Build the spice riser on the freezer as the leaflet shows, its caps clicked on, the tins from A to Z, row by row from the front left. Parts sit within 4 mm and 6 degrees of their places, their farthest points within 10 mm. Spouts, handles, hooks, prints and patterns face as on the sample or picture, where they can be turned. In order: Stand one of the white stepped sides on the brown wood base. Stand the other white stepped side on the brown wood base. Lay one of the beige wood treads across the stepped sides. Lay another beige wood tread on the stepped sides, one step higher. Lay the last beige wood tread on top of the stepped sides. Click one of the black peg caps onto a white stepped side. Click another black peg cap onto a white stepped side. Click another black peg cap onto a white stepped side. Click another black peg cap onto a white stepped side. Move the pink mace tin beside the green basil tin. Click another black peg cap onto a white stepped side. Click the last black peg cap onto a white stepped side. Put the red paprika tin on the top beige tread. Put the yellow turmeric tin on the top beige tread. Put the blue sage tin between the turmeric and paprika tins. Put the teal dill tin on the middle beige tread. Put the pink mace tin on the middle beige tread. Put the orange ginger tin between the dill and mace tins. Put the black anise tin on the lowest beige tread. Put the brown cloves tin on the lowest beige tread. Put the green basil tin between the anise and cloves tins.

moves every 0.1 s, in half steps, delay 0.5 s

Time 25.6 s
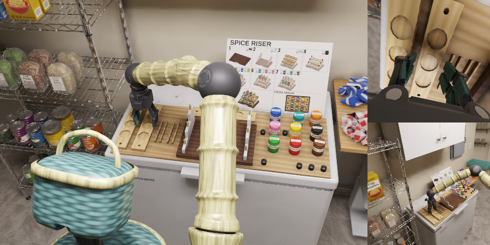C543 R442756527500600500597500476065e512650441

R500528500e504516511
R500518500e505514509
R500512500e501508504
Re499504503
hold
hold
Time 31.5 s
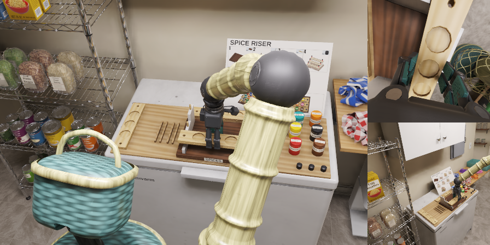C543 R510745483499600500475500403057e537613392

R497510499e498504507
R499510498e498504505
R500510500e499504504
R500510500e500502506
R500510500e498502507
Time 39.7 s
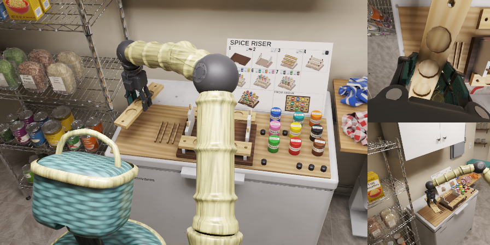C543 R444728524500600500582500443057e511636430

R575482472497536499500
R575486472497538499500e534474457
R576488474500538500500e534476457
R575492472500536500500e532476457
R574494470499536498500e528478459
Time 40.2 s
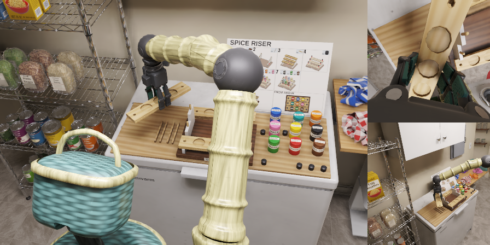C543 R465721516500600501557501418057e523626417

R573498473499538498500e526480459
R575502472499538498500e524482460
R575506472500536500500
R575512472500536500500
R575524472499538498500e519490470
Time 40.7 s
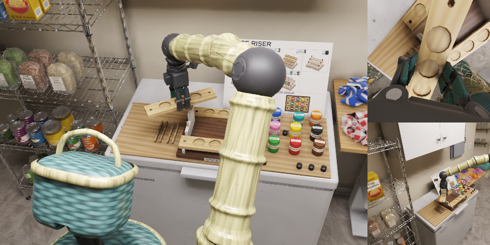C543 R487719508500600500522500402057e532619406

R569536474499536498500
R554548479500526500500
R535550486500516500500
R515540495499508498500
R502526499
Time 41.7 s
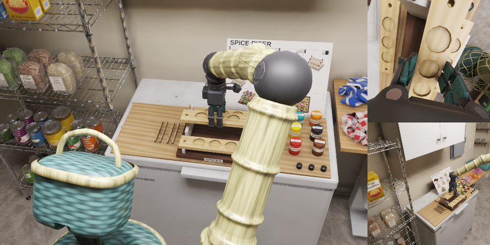C543 R514733498500600500476500403057e540616396

R500500500
R498506501501500502500e511506502
R498510501
R500510500
R500508500
R497508499
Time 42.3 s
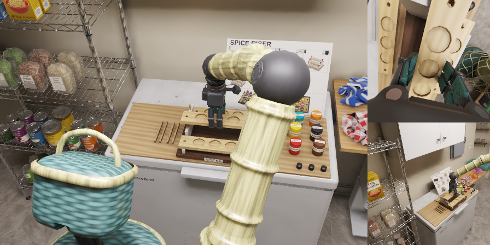C543 R514734498500600500476500403057e539616396

R499510498
R500510500
R500510500
R498510501
R497510499
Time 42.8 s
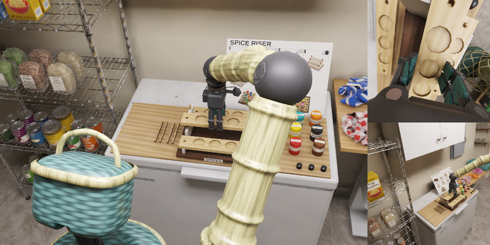C543 R514736498499600500476500403057e541617397

R499510498
R500510500
R500510500
R500508500
R500508500
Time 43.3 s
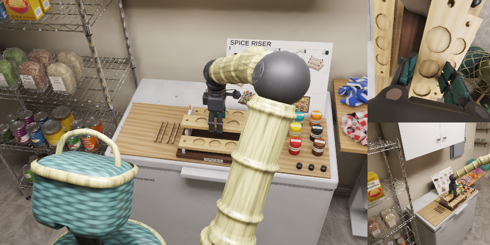C543 R514740498499600500476500403057e540618399

R498508501e506506504
R498510501
R500508500
hold
hold
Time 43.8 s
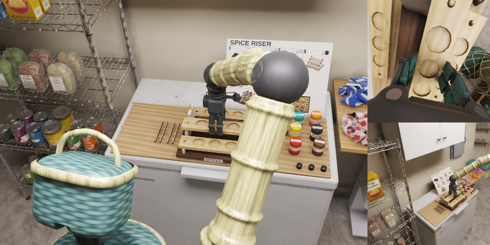C543 R514743498499600500476500403057e540619400

R500500500
hold
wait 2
R500500500500500500510
R500500500500500500508
hold
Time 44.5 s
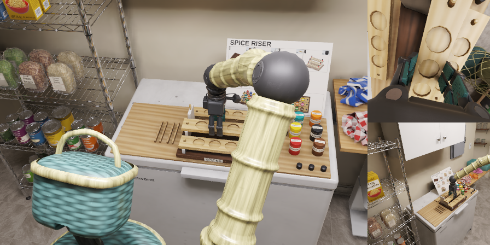C543 R514744498499600500476500403057e541619401

hold
R498494501
R497482499
R500470500
R502462506
R504464524500500500504
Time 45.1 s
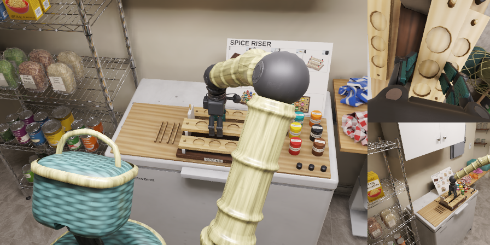C543 R514744498499600500476500403066e541620401

R511470551e502516523
R519480578e503532546
R524492593e498542560
R522504600e493550570
R521520598e490556575
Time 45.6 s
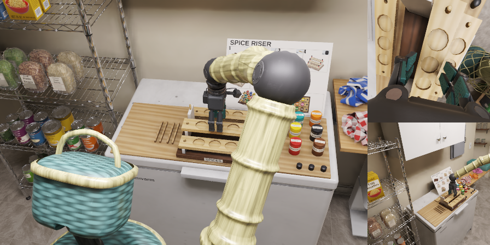C543 R515735501499600501476500403070e540618399

R521540592e489562573
R518562576e492564568
R513574555e496558556
R506574530e499542539
R501560510e500526523
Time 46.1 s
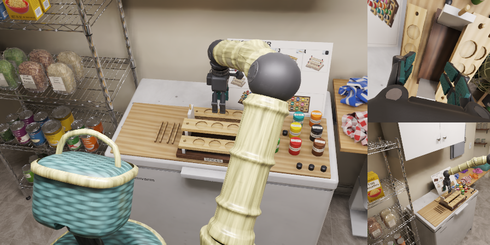C543 R520735524499600500476499403070e539630415

R498540501e499514511
R497522499e501508504
hold
R500502500
hold
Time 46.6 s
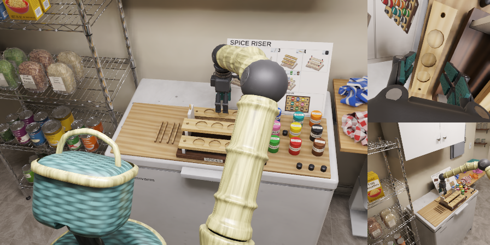C543 R524753537499600500476500403070e538643429

hold
R499512498
R501522497502500499500
R502530499
R500528500
R498522501
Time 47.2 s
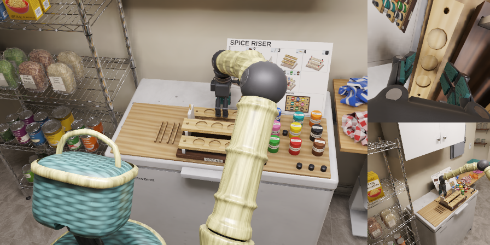C543 R523755537499600500476500403070e538645429

R498512501
hold
hold
R500500500500500500480
hold
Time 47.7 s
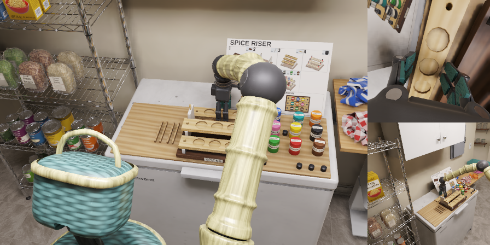C543 R524762537500600501476501403070e538647431

hold
hold
R500496500
R500482500
R497462499
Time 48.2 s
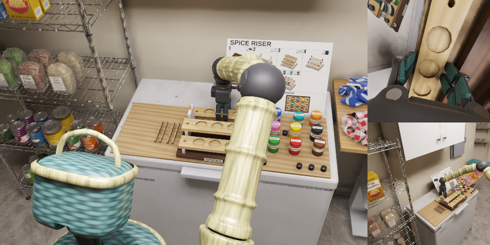C543 R524763537500600501476501403057e538647431

R497434499e502474480
R497412499e502468474
R499398496e498462469
R499396490e496460465
R493398473e500452456
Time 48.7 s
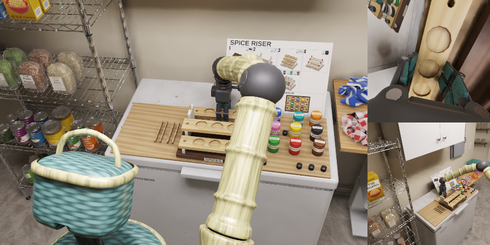C543 R524761537500600501476501403057e538645430

R488408453e502446444
R482430430e504440433
R479454416e507444430
R481482420e509456440
R484504436e506470458
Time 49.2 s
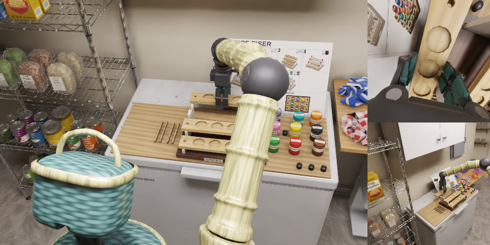C543 R523736535500600501476501403057e538635421

R491518461e504486480
R497518484e503498497
R499512496e501504504
Re501502502
hold
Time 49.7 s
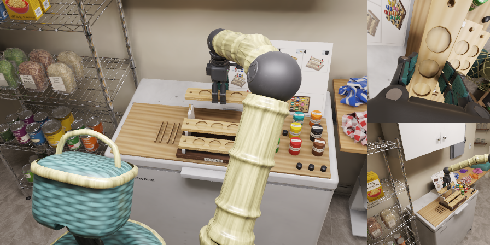C543 R518723515500600502476502403057e539621404

hold
hold
hold
R498504501
R498508501
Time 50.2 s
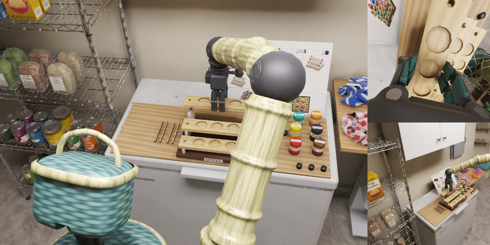C543 R518726513499600501476501403057e540621404

R498510501
R500510500
R499508498
R499508498
R498510501
R498510501
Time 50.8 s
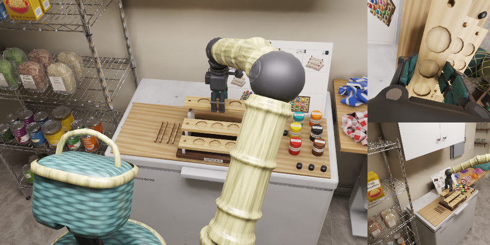C543 R518728513499600501476501403057e540621404

R500510500
R499510498499500498500
R499510498e504506505
R498508501e506506504
R500508500
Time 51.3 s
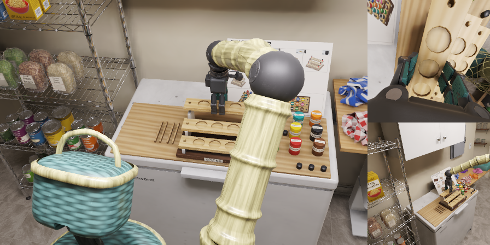C543 R518731513499600501476501403057e539622405

R500508500
R498510501
R500508500
R500506500
hold
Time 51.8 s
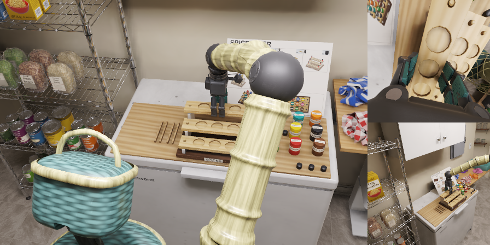C543 R518734513500600501476501403057e540623406

hold
hold
R500500500500500500500
hold
hold
hold
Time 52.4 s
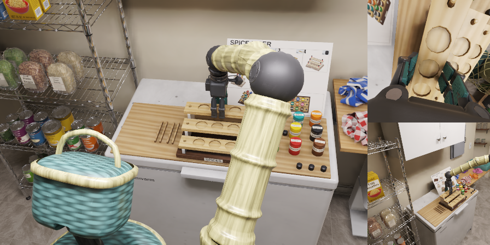C543 R518735513500600501476501403057e540624407

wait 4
R500500500500500500510
R500500500500500500508
hold
hold
R497496499
R497482499
R501466497
R510444492500494500500
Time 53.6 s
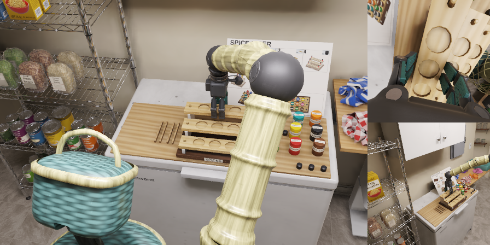C543 R518735513500600501476501403066e540624407

R522434484500488500500e524486464
R545444470500476500500e548492454
R565466456499466498462e565498448
R576484450498464501500e572506445
R576494450498462501500e575512447
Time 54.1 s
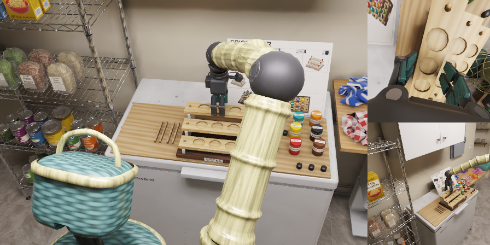C543 R519728512500600501478501403066e540621404

R574504451499462498500e573516449
R572508452499462498500e572520450
R572512452500462500500e571524448
R574514451500462500500e569528449
R574518451499462498500e566530447
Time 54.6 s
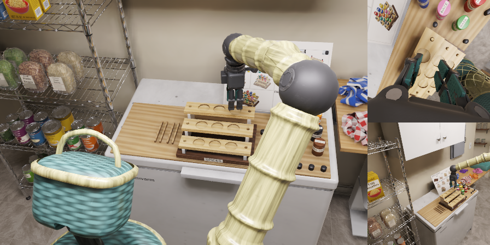C543 R537720500500600501510501401028e557621389

R573520449497462499500e566534447
R572522452497462499500e565538448
R574524451499462498500e562540447
R573528449500462500500e559544446
R572528450500462500500e559548444
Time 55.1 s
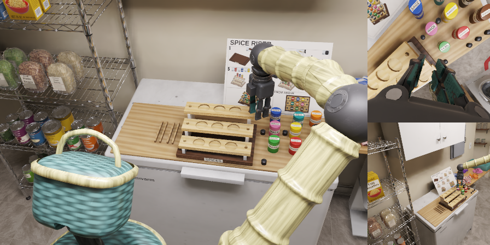C543 R557724486500600501545501411028e577628375

R572532452499462498500e556552447
R574534451499462498500e553554446
R574538451497462499500e551556446
R572540450497462499500e547560448
R572546452499462498500e547564446
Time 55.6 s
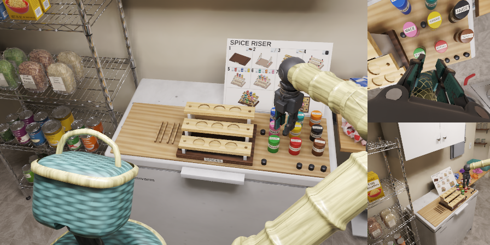C543 R577731473499600501574501432028e594640359

R568552453500464500500e542564450
R556554461500472500500e533556461
R541550473499480498500e523546475
R522536484499488498500e513528489
R506522494e506512498
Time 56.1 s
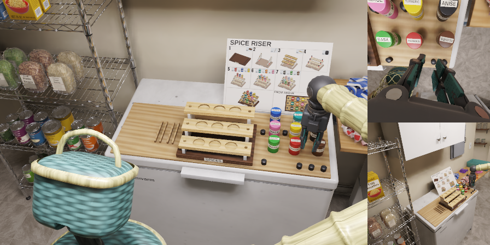C543 R596741461500600500591500460028e608657344

R497508499499498498500e503504501
hold
hold
hold
R500514500500502500500
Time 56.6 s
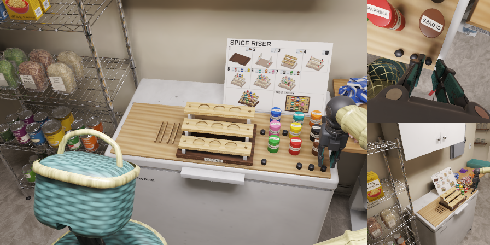C543 R606753454499600500597501476028e614668338

R498528501
R496534501
R496532501
R497524499e505512507
R499514498e503510503
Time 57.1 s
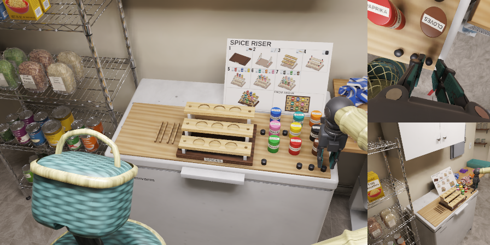C543 R605756454500600500597500476028e615668338

R500506500e501504502
R498500501e501502502
Re501500502
R497498499500500500480
hold
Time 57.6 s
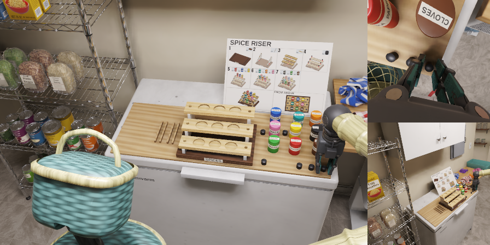C543 R605762454500600499597500476028e615670340

hold
hold
R498496501
R500482500
R498466501e494490496
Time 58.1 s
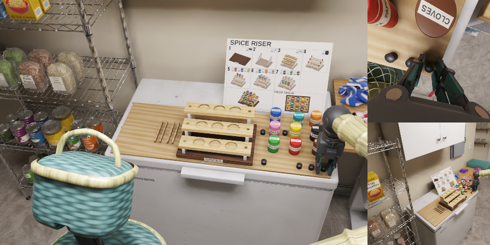C543 R605762454500600500597500476016e615670340

R487442506e491480499
R475428513e483466506
R455426524e476452523
R433434534e471448538
R421442542e466446550
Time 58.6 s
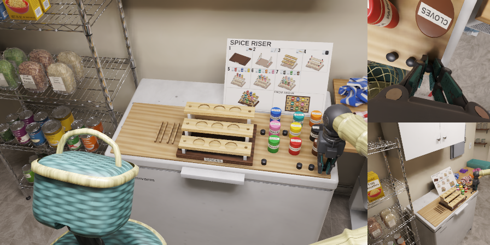C543 R605758454500600500597500476015e615669339

R418452545500500500500e463452553
R417458548e462454555
R415462548e461456558
R413464549e459458559
R411468550e457462559
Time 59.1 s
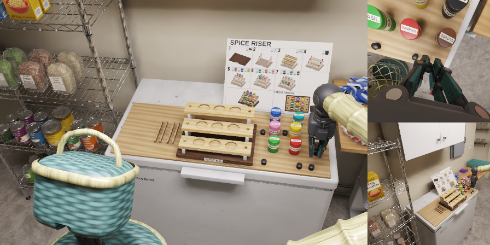C543 R590740463501600499597499476015e608656346

R411472550e453464561
R411478550e451466561
R411482550e452472563
R413486549e451476561
R426498543e458484555
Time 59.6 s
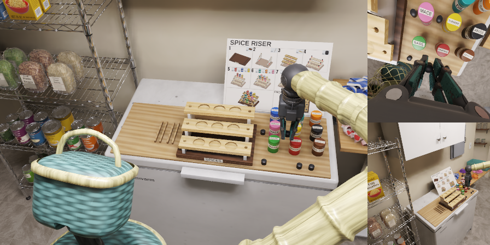C543 R569731475501600499597499476015e596644362

R443510532e469492545
R469526519e485502531
R488536508e498508518
R498534501e505510509
R501522497
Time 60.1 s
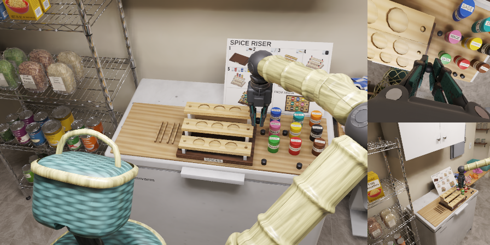C543 R544727489501600499597499476015e583636379

R499510498
hold
R500500500
hold
hold
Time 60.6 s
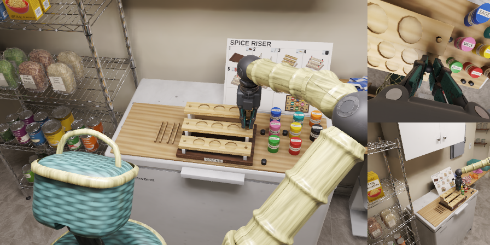C543 R542734491500600500597500476015e581637384

hold
R500506500
R502512499
R502514499
R502512499
R500514500
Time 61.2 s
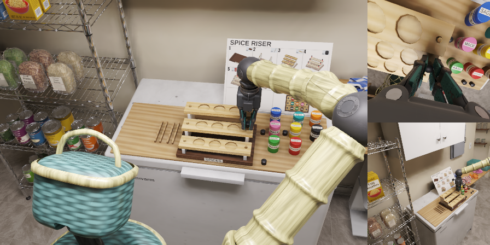C543 R542735491500600500597500476015e581637384

R500518500
R498518501
R500522500
R500528500
R502534499498500501500e508516510
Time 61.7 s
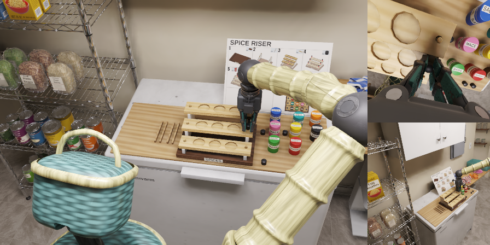C543 R542739491500600500597500476015e581638385

R502534499
hold
hold
R502520499
R502508499
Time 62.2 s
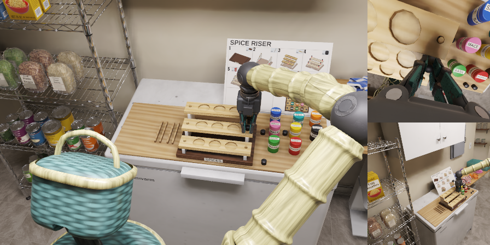C543 R542739491501600500597500476015e581638386

R502504499
R502502499498500501511
hold
R500502500
hold
